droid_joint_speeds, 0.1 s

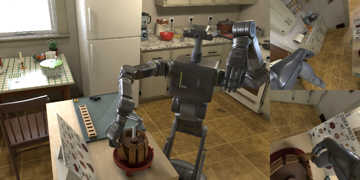R joints 99 23 -107 53 85 -73 46, 643 -233 191, -28 -3 -96, 92 -29 -26, 2, tips 14 37 124, 24 54 125, 6 55 125, -10 43 56, -22 42 51. L joints 118 23 -52 57 63 -113 26, 531 215 590, 0 0 -100, -100 0 0, 96, tips 15 12 123, 21 -106 124, 4 -106 125, -13 -107 122, -28 -104 102. Torso joints 362. Base. Camera 1484 210 999, -82 -35 -46, -40 91 3

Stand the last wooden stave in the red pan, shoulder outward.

[0.10, 0.12, -0.14, 0.48, -0.28, 0.09, 0.37, 1.00, 0.000, 0.000, 0.000, 0.000, 0.000, 0.000, 0.000, 0.000, 0.000, 0.000, 0.000, 0.000, 0.000, 0.000, 0.000, 0.00, 0.00, 0.00, 0.00, 0.00, 0.00, 0.00, 0.00, 0.000, 0.000, 0.000, 0.000, 0.000, 0.000, 0.000, 0.000, 0.000, 0.000, 0.000, 0.000, 0.000, 0.000, 0.000, 0.000, 0.000, 0.000, 0.00]
